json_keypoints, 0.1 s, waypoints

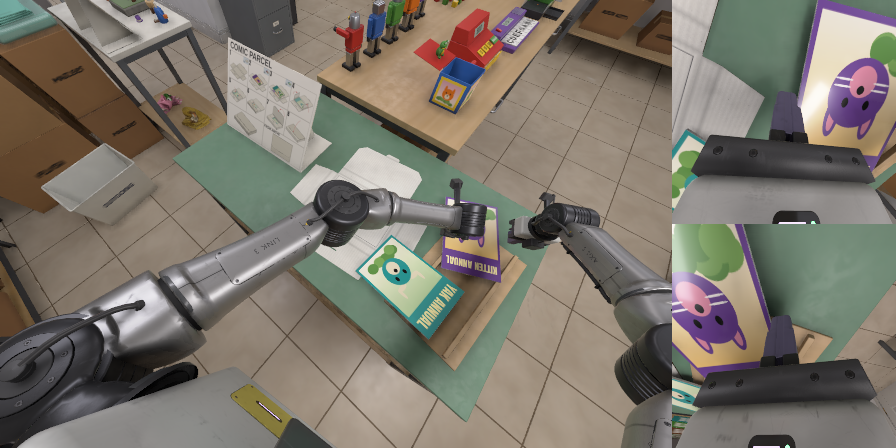R 710 -296 898, 17 5 -98, 27 -96 0, 0. L 652 -91 897, 43 12 -89, 27 -96 0, 0. Base. Camera 213 32 1526, 37 22 -90, 52 -86 0
{"right": {"points": [689.5, -301.1, 1015.9, 707.0, -285.9, 897.7, 712.5, -305.1, 897.8]}, "left": {"points": [600.2, -105.8, 1004.3, 655.0, -100.8, 897.2, 649.6, -81.6, 897.2]}, "base": [0.0, 0.0, 0.000]}

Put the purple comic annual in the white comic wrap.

{"right": {"points": [689.8, -300.3, 1016.5, 706.7, -284.6, 898.3, 712.6, -304.8, 898.3]}, "left": {"points": [599.9, -106.5, 1004.2, 655.2, -100.8, 897.3, 649.6, -81.6, 897.4]}, "base": [0.0, -0.3, 0.000]}
